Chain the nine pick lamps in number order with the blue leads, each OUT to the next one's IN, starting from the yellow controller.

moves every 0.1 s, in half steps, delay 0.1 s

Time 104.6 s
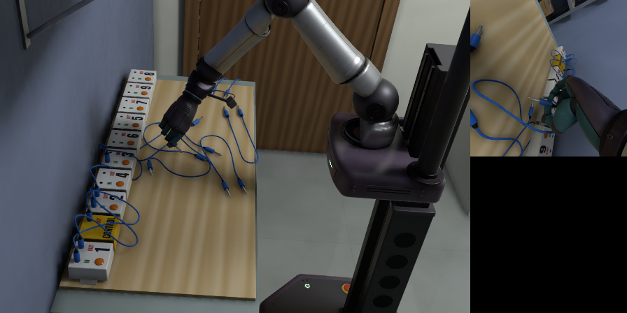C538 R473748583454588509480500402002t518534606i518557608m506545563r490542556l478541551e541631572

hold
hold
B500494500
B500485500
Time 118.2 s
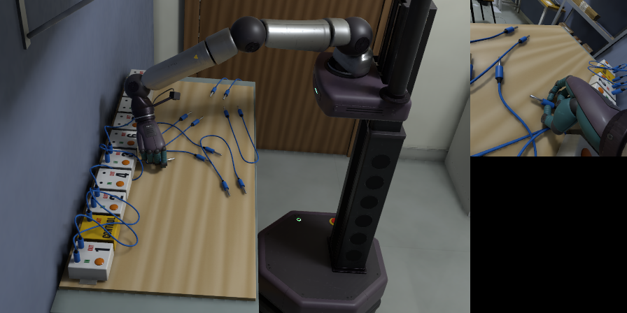C538 R466773588510599503532500405002t518534606i520557608m507544564r490541557l479541551e525679620

R536474477500558500500
R542484474501566501500i500493496r500502499
R543492472501572501500
R545498471500572500500
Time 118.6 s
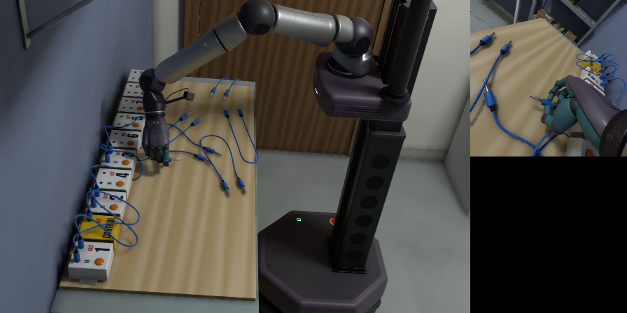C538 R471769585510599500503500400002t518534606i519557608m507545563r490542556l478542551e530663617

R543506472500572500500
R541514478500566500500
R535524481500554500500
R525528488501538501500
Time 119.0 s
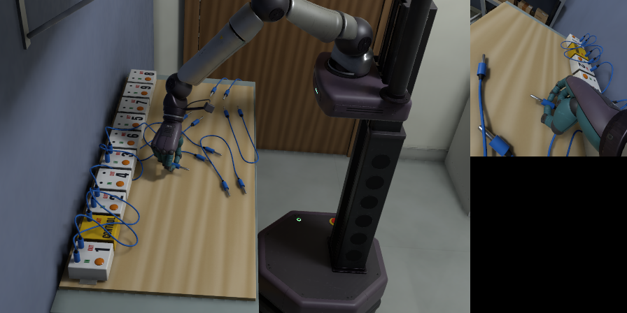C538 R477770579509599496463500407002t518534606i518557608m507545563r490543556l478542550e537652613

R514526494
R508518500
R504510501500502500500
hold
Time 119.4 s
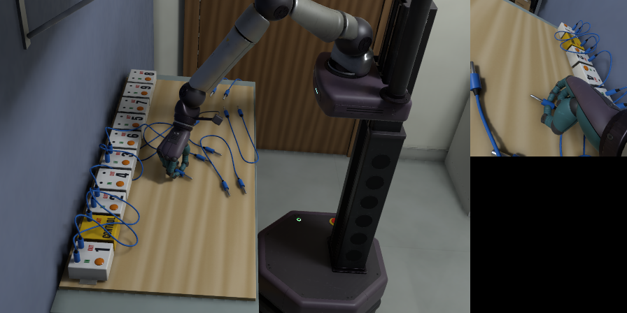C538 R480774578508600495448500415002t518534606i518557608m507545563r490543556l478542550e538651611

hold
hold
Rt500503499i501496498
Rt500500501i500499500
Rt500498500i500502500
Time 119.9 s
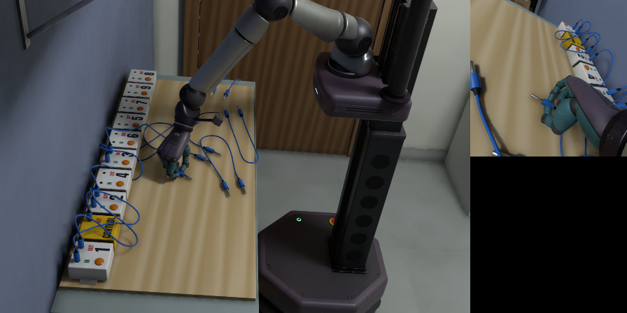C538 R480775578508600495448500415002t518534606i518557608m507545563r490543556l478542550e538652611

Rt500495501i499504500
Rt500494500i499508499m500499503r500499502l500499501
Rt499495500i499507500m500499507r500496503l500498505
Rt499498500i499504500m500498507r500498506l500499504
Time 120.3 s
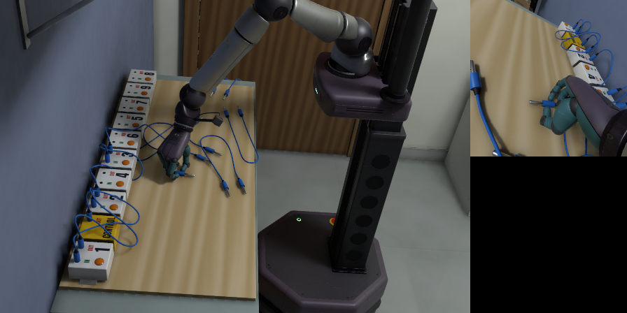C538 R480775578508600495448500415009t518529607i518562608m507545563r490543556l478542551e538652611

Rm500500506r500499504l501498504
Rm499500505r500500507l501499505
Rt500503499i500497499r500500505
R501498501496500493500t501506498i501495498m500500499r500501501l500501501
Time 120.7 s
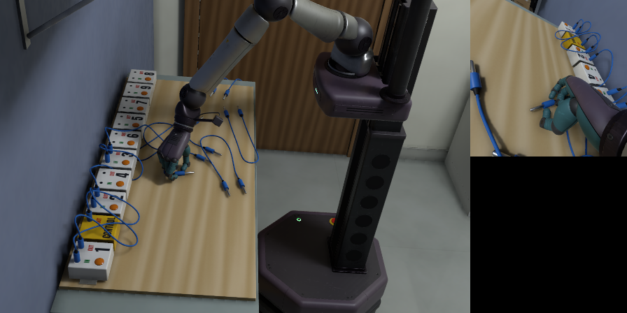C538 R480775578508600495448500415012t517527607i517566608m507543572r490540562l479539556e538652611

R501498501488500483500t501507498i501494498m500500497r500500497l501500497
R500500503484502473500t501504499r500500497l501500497
R500500503480502469500t500501500i500498500m500500497r500500497l501501498
R500500503478500465500m500500497r500500497l500500498
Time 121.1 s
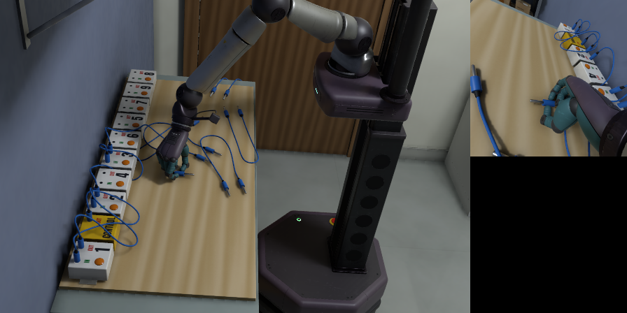C538 R481775577516598490447500415004t518533605i518561606m506543570r490540562l479539556e536654613

R502500504478500465500i500500501m500500497r500501498l500501498
R502500504481500471500m500501499
Rm500501501r499501501l500500501
R503498503494500492500m500500502
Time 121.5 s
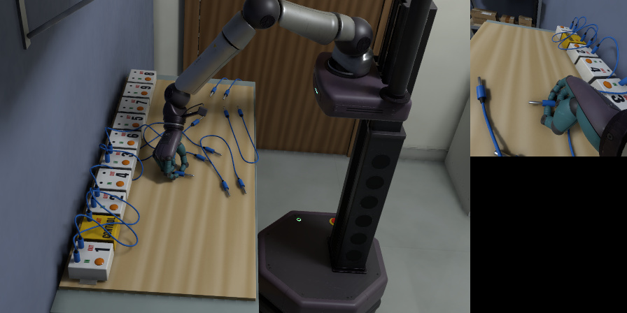C538 R481775577534592479447500415005t518532606i518561607m506543567r491541560l479540554e531661617

Rm500500503r500500502l500499502
Rr500500502l500500502
Rt500500501m500500502
R501498501500498500500r500500502
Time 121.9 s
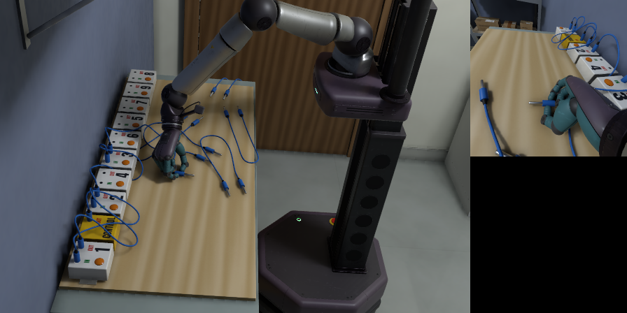C538 R481775577537590477447500415005t518532606i518561607m506544570r490541562l479540556e530662618

R500498500500486500500m500500502l501500501
R497500500500472500500
R496500499500462500500t500497499i499503500
R496500499500456500500
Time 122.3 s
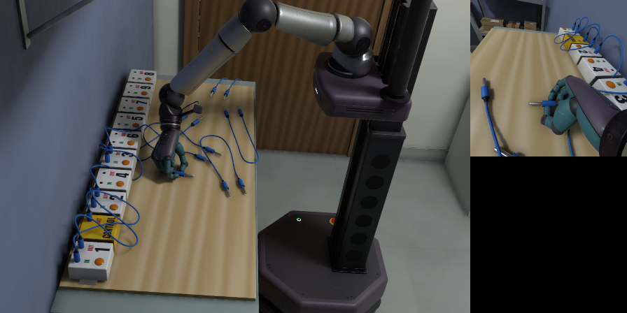C538 R481775577539590479453500412005t517532607i518561607m506544572r490541564l479540557e530664617

R496498499500456500500t500498500
R497498500499458501500r500499501l500500501
R499498501499470501500t500503500i500497500
Rt500503500
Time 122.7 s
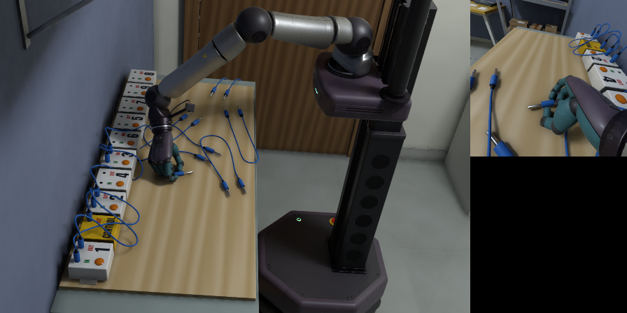C538 R480775577543590489476500403009t517530606i518564607m506544572r490541564l479540558e528672617

R501498501500494500500
hold
hold
hold
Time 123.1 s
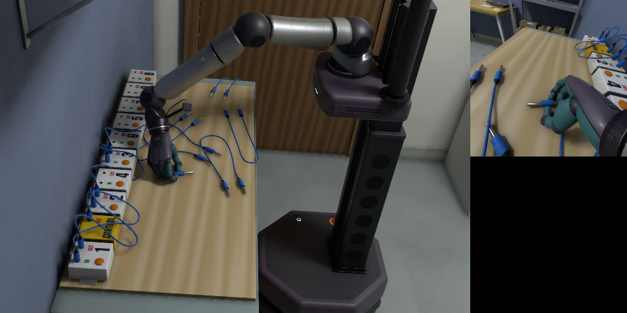C538 R480775577543590492483500401006t517532606i518562608m506544572r490540565l479540558e527674617

Rt500503499i500497499r500500499
R503496503t501505498i501495498m500500497r500500497l500500498
Ri501495498
Rm500500497r500500497l501500498
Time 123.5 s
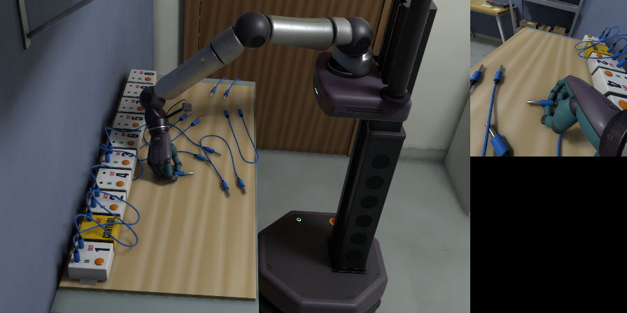C538 R480775577543590493484500401004t517533606i518561607m506544572r490540564l479540558e527674617

Rt500504499m500500497r500500497l501501498
Rt500504498i501496499m500500497l501501498
Rm500500497r500500497l500500498
Rt500505498i501495499m500500497l500500498
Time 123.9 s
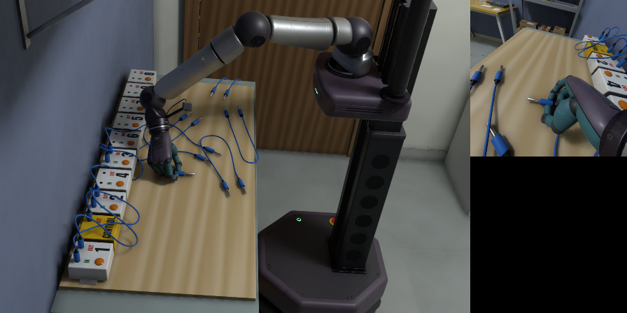C538 R480775577543590493483500401002t518535606i519559607m506544567r490540560l479541555e527674617

Ri500495498m500500497r500501497l500500498
Rm500501498l500501498
R501498501t500506497i501494497m500501498l500501498
hold
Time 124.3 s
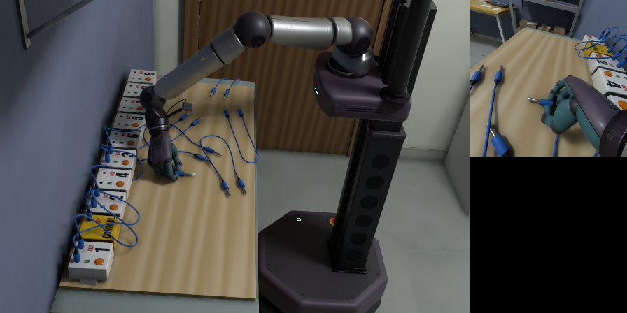C538 R480775577543590492483500401002t518535606i518559607m506544564r491541557l479541552e527674617

Rt500509496i501493497r499502500
Rt501515492i502487493m500500501
Rt502520488i503482489
Rt502520487i504482488
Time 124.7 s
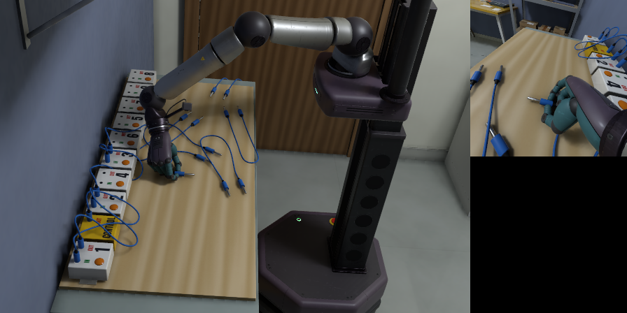C538 R480775577543590493483500401001t518535606i518559607m506545563r490542557l478541551e527674617

Rt502520487i504481488r500501499
Rm500500499
Rt502520487
hold
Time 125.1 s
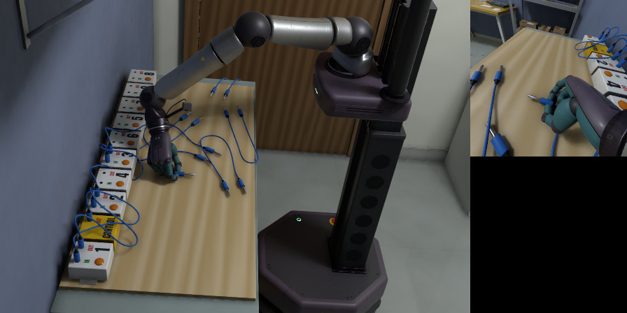C538 R480775577543590493483500401001t518536606i518558608m506545564r490543556l478542551e527674617

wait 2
R501486501t501516490i503484490
R500470500502500504500t501514492i503486492
R493444493503498514500t501512493i502488493
R484424485505494527500t501510494i502490494e525430488
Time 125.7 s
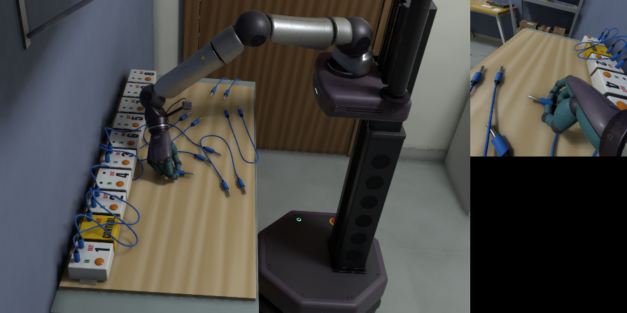C538 R480773577543590493483500401001t518536606i519558608m506545563r490543556l478542551e527673616

R473416477505490544500t500509495i502491495
R464420468507488556500
R458430463507486565500t500508495i500492496
R455438463507484568500
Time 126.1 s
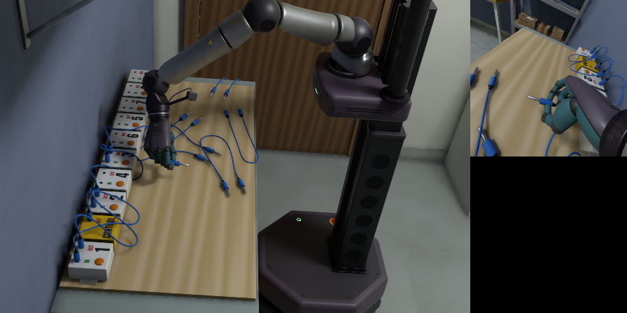C538 R475761573523597497488500401001t518536606i519558608m506545563r490543556l478542551e533660614

R454444464506484569500t500508496
R454448464503484569500t500508496i501493496
R453452463500484569500i501493497
R450456463499486571500
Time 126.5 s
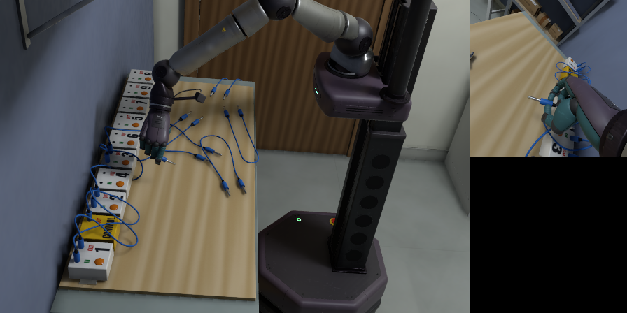C538 R466753568489599500496500400001t518535606i518558608m506545563r490543556l478542551e541649610

R447460463499486571500
R443460464496486571500
R436466466496484571500
R424470469494486569500e465526530
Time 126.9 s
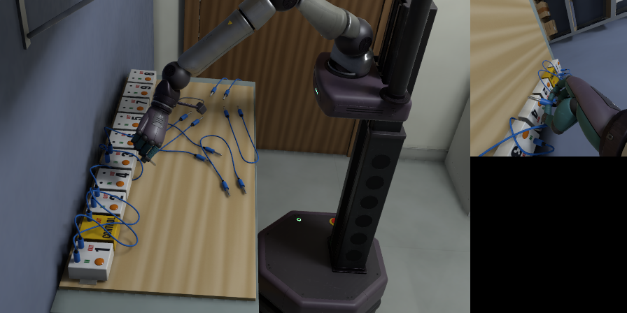C538 R455744560446584496506499400001t518535606i518558608m506545563r490543556l478542551e542644613

R409484471494486567500
R396498472494488561500
R401522479494490550500
R416540486495492537500
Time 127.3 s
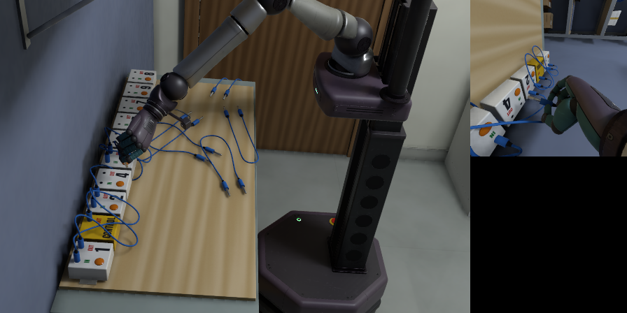C538 R439741554420559488514499401001t518535606i518558608m506545563r490543556l478542551e536651616

R448546494496494524500
R474538498
R493522499
hold
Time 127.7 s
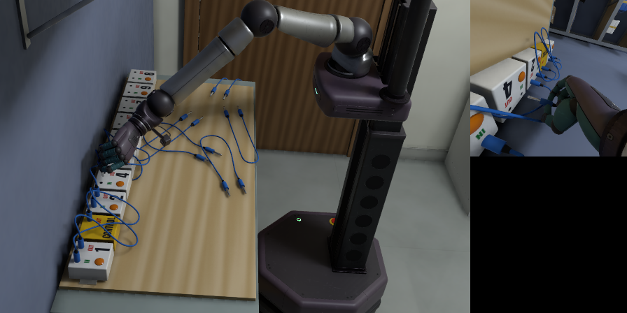C538 R428747552412545484518500402001t518535606i518558608m506545563r490543556l478542551e530666614

hold
hold
R503504500493500504500
R501510501489500506500
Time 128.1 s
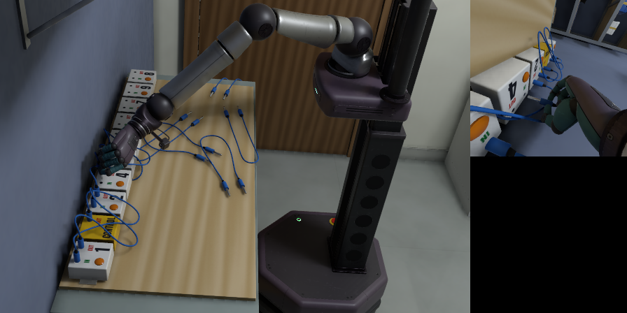C538 R427748551412544484518500402001t518535606i518558608m506545563r490543556l478542551e530667614

R503514503489500506500
R503512503
R503510503
R503512503
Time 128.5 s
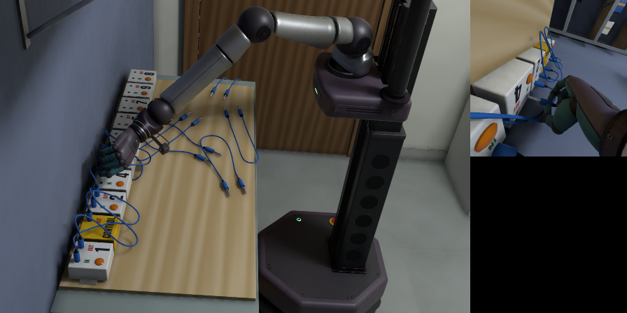C538 R427750551411541482518496402001t518535606i518558608m506545563r490543556l478542551e529670615

hold
hold
R501500501
hold
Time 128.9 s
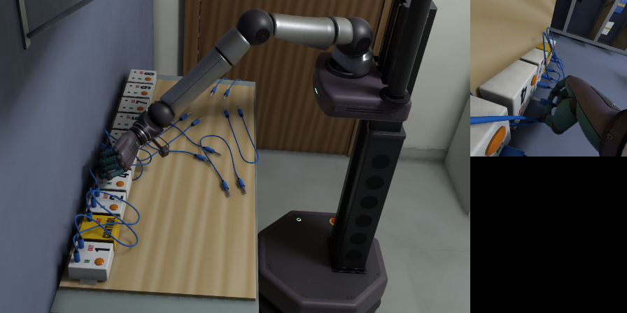C538 R427752551410540481518495402001t518535606i518558608m506545563r490543556l478542551e528672615

hold
hold
R503498503t502514493i503487493m500500501r500499501l500500501
R503502503t503522486i505480486m500500502
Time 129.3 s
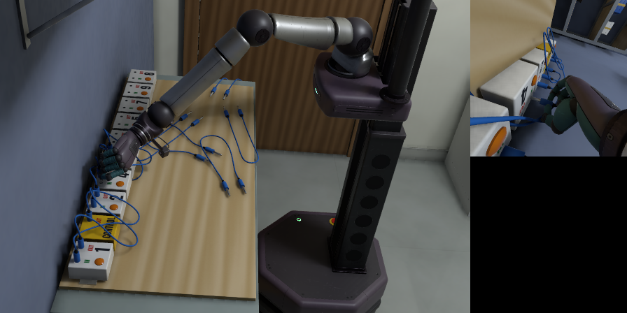C538 R427752551410540481518495402001t518535606i518558608m506545563r490543556l478542551e528672615

R503508503t503526482i505476482m500500501
R503518503t503526481i504476481r500500499
R503522500m500500499r500501499l500500499
R503526500
